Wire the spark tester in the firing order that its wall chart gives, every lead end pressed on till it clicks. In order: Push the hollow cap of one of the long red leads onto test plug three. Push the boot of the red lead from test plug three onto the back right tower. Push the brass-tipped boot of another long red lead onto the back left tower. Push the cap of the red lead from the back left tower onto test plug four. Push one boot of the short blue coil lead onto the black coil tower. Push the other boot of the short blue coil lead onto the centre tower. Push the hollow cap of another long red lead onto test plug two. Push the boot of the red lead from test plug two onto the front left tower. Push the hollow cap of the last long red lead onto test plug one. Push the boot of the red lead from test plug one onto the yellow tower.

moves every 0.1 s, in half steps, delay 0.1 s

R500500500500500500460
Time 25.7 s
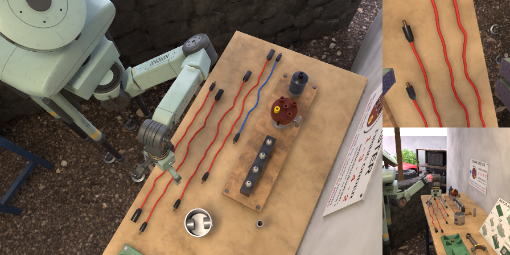C567 R445754317492599487430504571120e480718407

R505500509502500498460
R512502521504498496460
R527504547511496493460
R542506577515494488460
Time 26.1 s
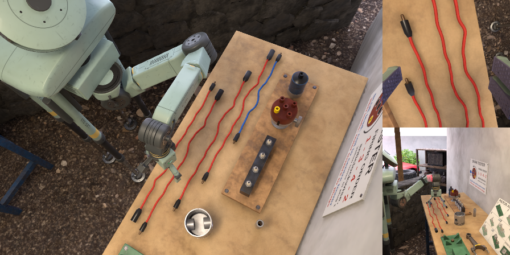C567 R446754320494599489429503571103e479718408

R557506603522492484460
R568506620526490481460
R574508631530490479460
R574510633530490479460e442466594
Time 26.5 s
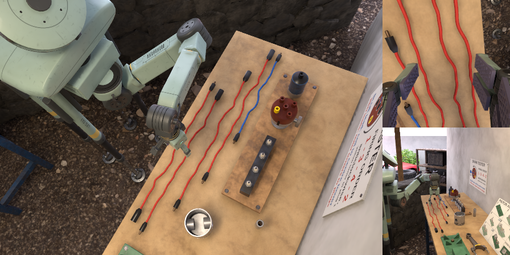C567 R458755342505600504426501567067e475717422

R576512633530490479500e434464593
R572512632530490479500
R574518631531490477500e432476575
R574522633531488477500e426470569
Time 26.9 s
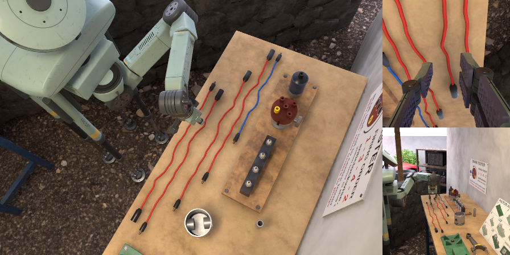C567 R474758369518595525421499562031e464713441

R567528624531490477500e448496557
R559534607526492481500e469520545
R546544579522494484500e481520530
R530546554515496488500e482500516
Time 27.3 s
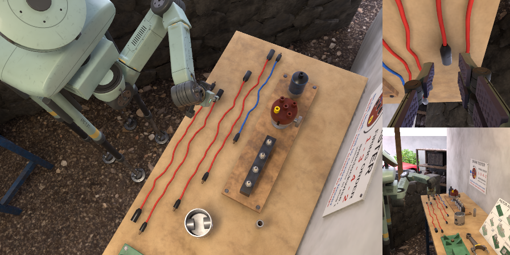C567 R487764392529585543417499556032e453712453

R515542528511498491500e492490503
R507532511e500492496
R502520502
hold
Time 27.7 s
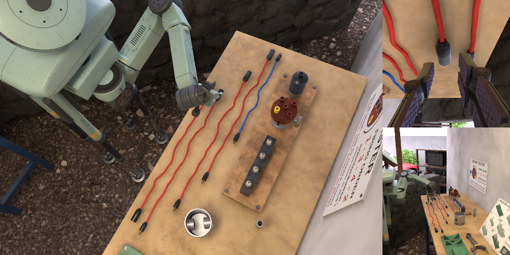C567 R490772397532581549416500555031e451712455

hold
R500500498500498500500
R506508501498494500500
R510516505496492502500
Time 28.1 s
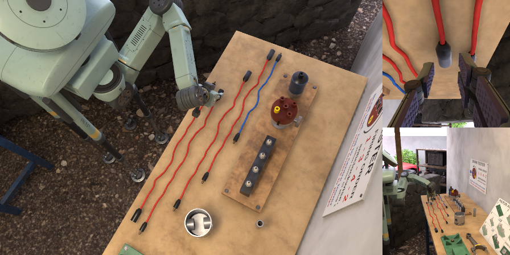C567 R490773397531581550415500553032e452713455

R511528507496492502500
R508534505498494502500
R504528500
R500516500
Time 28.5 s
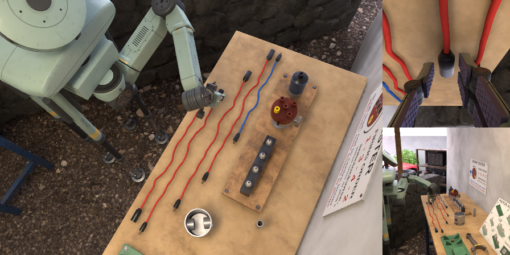C567 R492779398528582549413500549031e453715455

R500508500
hold
hold
R500504500500500500479
hold
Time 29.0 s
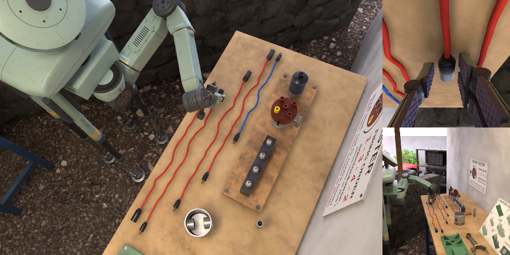C567 R492779398528582549413500550032e453716455

hold
hold
R502504500
hold
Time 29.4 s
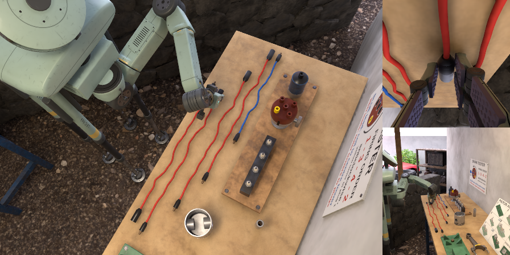C567 R491779398528582550413500549021e453716455

hold
hold
hold
hold
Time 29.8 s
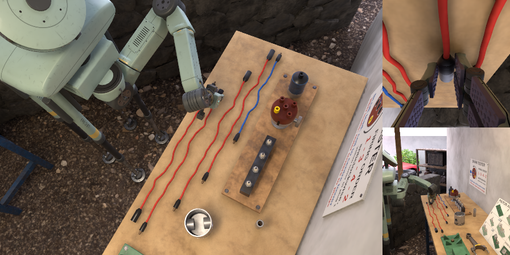C567 R491779398528582550413499549021e453716455

R502494500496500498500
R502480496490500495500
R505462487481498490500
R507448473472494483500
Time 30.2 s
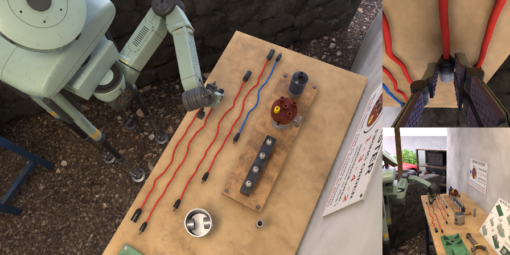C567 R492778398529583547413502549020e452715456

R513442451460490476500
R517442431449490472500
R521442416441488468500
R524446410437484467500
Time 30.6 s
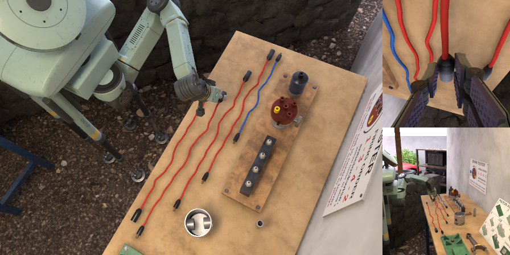C567 R495765387542588522413532538020e448719461

R524450406435480471500
R524456410436478477500e524544499
R522464412435474487500
R521470414434470497500
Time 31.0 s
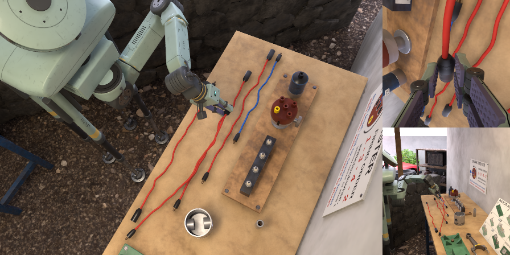C567 R499755368558581491419558504020e452726460

R521474416433468507500
R519476418432468511500
R519476418432468513500
R519476418432466513500
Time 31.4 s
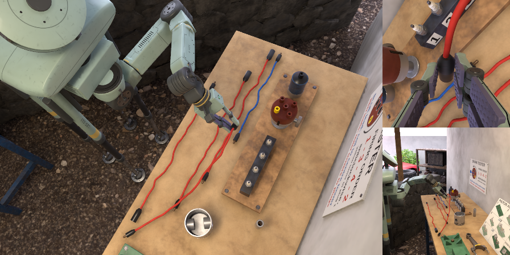C567 R503750353558576471420549465020e458732457

R521478418434468513500
R523480420438470511500
R530488425449474509500
R538496432461480506500
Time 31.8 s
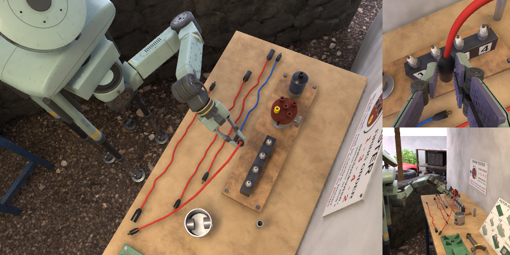C567 R507745337561564452429517432020e466740450

R542504442475488503500
R541510454488494503500
R533510469
R522508482
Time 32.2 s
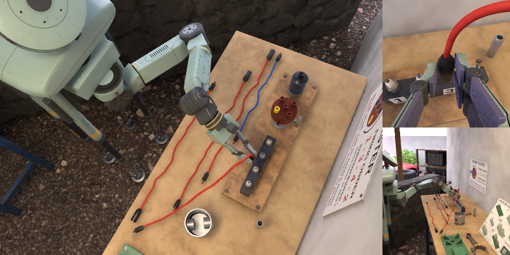C567 R515745324564556447436500423020e473745441

R511504491500500498500
hold
hold
hold
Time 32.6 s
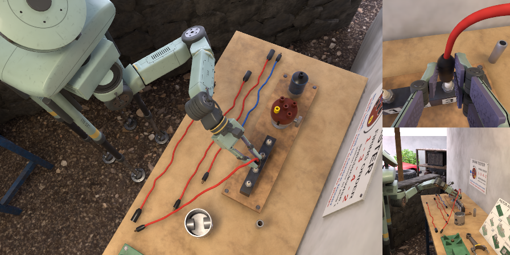C567 R518747322564556447436500423020e474745438

hold
R500504500
R500510498
R498516496
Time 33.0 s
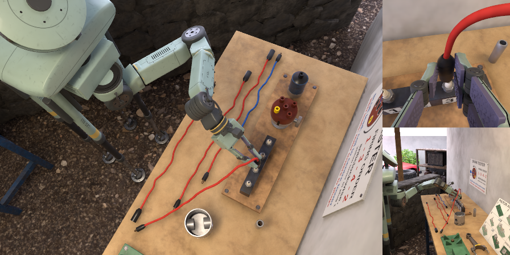C567 R518747322564556447436501423020e474746438

R498518496
R498518498
R500518498
R500522500
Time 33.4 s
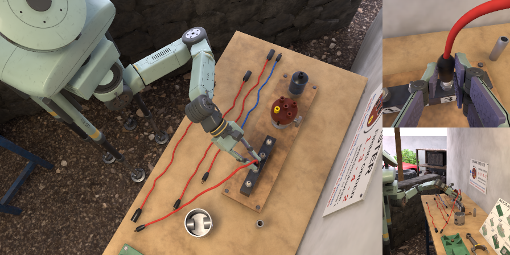C567 R518750321564556447436501423020e474747438

R500526500
R500528500
R500530498
R500528498
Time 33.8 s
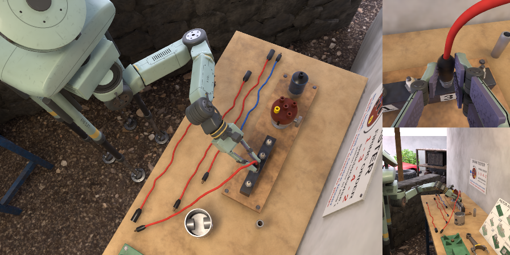C567 R518755321564555447436501423020e474751439

R502528498
hold
hold
R500508500
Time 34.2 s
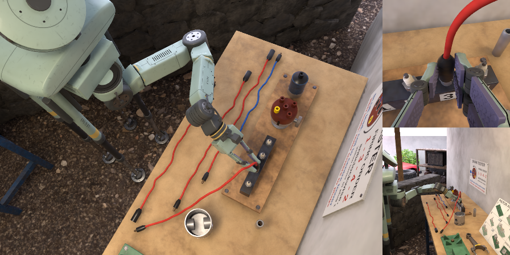C567 R518757321565554446436501423020e474753440

R500500500
R500496500
R498494500
hold
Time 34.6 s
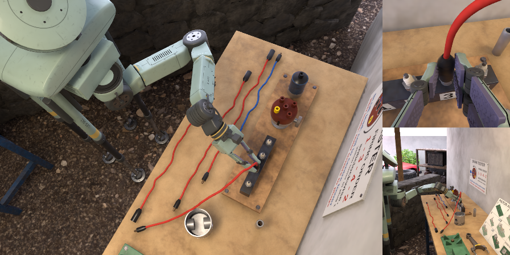C567 R518757321564555447436501423020e474752439

hold
hold
hold
R500498500500500500500
hold
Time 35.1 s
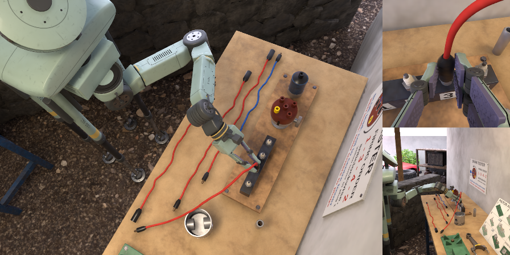C567 R518757321564556447436501423020e474751439

hold
hold
R500500500500500500500
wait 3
R500500500500500500510
hold
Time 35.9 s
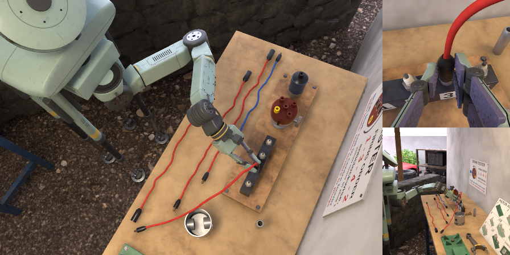C567 R518756321564556448436501423020e474751439

hold
hold
R498500502
R493496505498500500500
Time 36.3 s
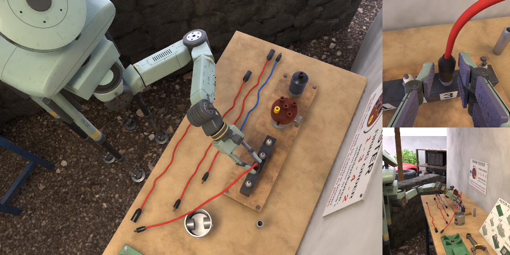C567 R518756321564556448436501423031e474751439

R485492512
R474490521
R459488528500500502496
R441486526499498510500
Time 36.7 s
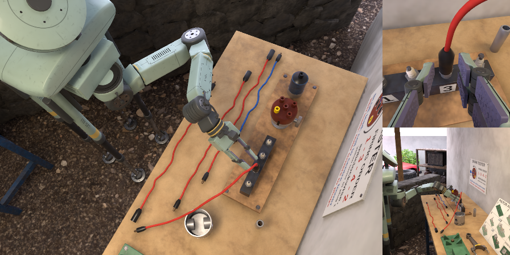C567 R514755324564556447436500423031e473751441

R424486512500496520500
R407492486500494536500
R394500460498492552500
R384506441499490564500
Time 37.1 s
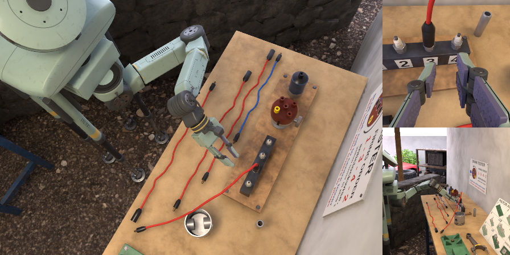C567 R497753325554566448439488421027e473747441

R379510431498488570500
R373510424498488574500
R375510424498488574500
R375512424502488571500
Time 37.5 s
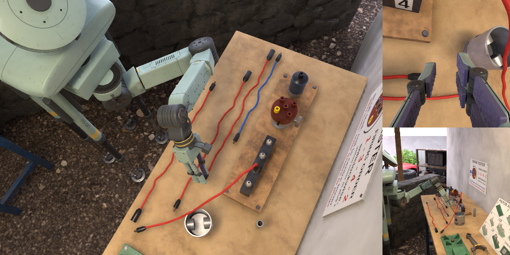C567 R470755309516585450462459417027e483742417

R375514424505488567500
R372518422511486562500
R372522422516486556500
R375524424521488549500
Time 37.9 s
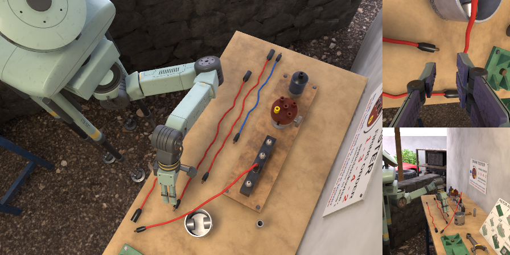C567 R444758293484589457490455411027e486741396

R377528426523488547500
R392534434522490541500e489524394
R409542444520492536500
R444546460515494528500
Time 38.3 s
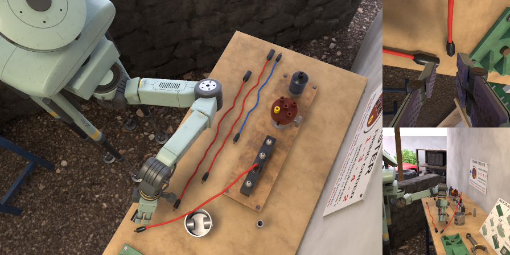C567 R422765280461587469508470405027e484744374

R469544473508496521500
R490534485503498512500
R497524494
R502512498
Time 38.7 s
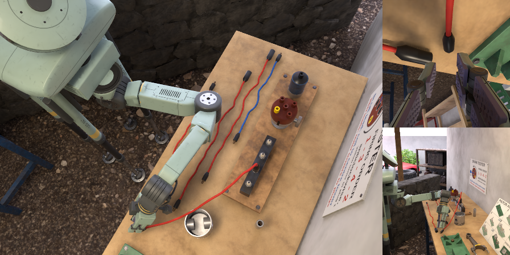C567 R418772276452583472512475404027e483750371

R502506500500500500500
hold
R500500500
R500500500
R504506496500496498500
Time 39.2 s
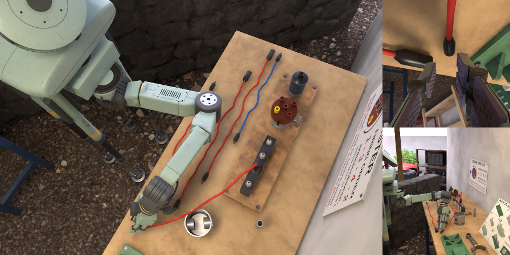C567 R418773276452583472512475404027e483751371

R511516493500492498500
R513526489500492498500
R513532489
R509526493
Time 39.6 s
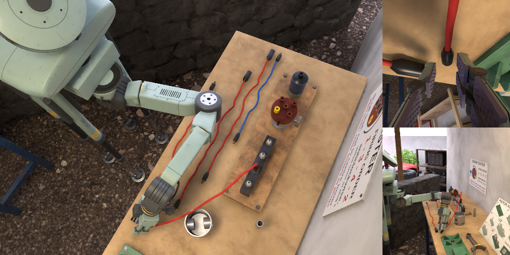C567 R420777275454584470516475405027e484751372

R506514497
hold
R500502500
R500502500500498500481
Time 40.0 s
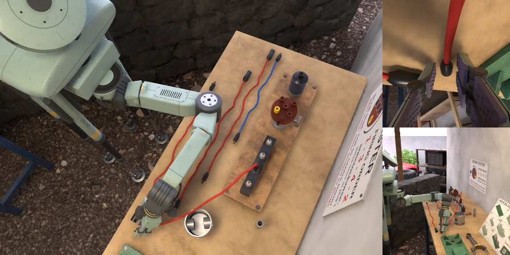C567 R421779274455584470516475405027e484753372

hold
hold
hold
hold
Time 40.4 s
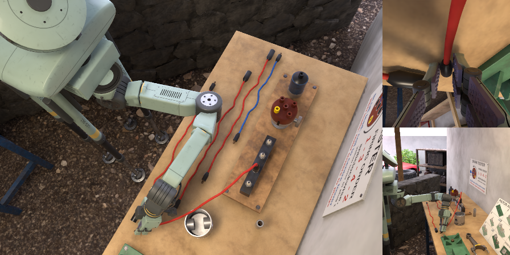C567 R421780274455584470517475405016e484753372

hold
hold
hold
hold
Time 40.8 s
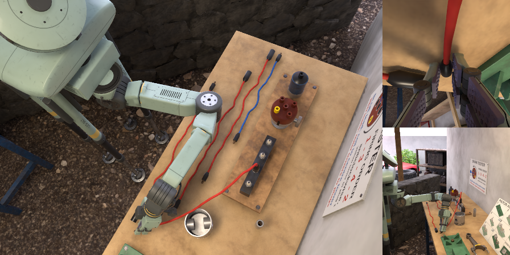C567 R421780274455584470517475405015e484753372

hold
R500490500500500498500
R502478502498502496500
R515460514497502492500
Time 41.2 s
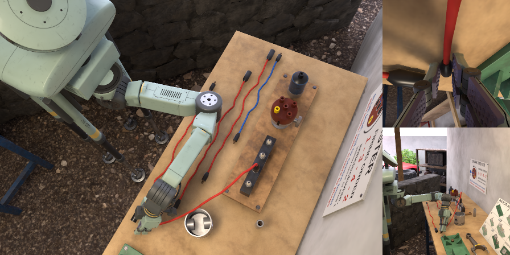C567 R421778274455584470517475405015e484753372

R531450527497502488500
R555442546496504481500
R572442564496506479500e509466563
R590446580494506477500e509472585
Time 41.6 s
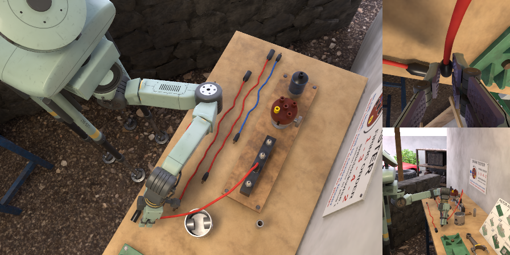C567 R431766283465588468511470405015e485744381

R601450587495506475500e506480595
R605452592497506474500e500478595
R607452594497506474500e496484598
R607452592497506472500e490482593
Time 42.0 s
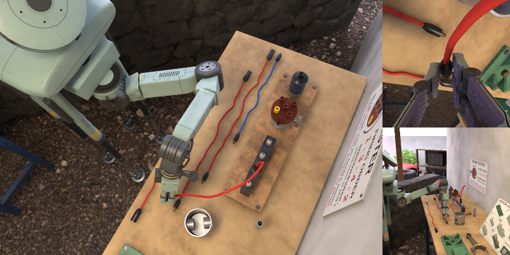C567 R452756301480592465501465406015e486740401

R607456592497506470500e486488591
R609460594500506466500e481484586
R611466594502508462500e467458597
R614470597507508456500e461456598
